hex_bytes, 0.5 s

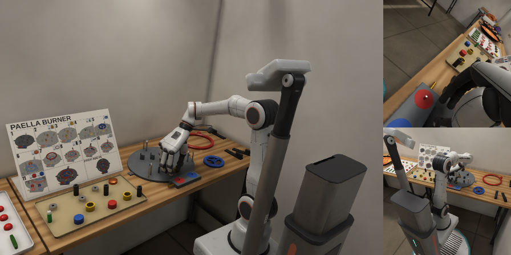R 0 711 1170, 1 100 0, -65 0 -76, 29, tips 26 42 177, 34 92 178, 9 91 178, -14 57 94, -30 55 85. Base. Camera 760, 5 39 92, 99 -12 0

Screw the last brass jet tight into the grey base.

6BB77B801800800800CA37FA7BD80A800800800800800800800800800800800800800800800
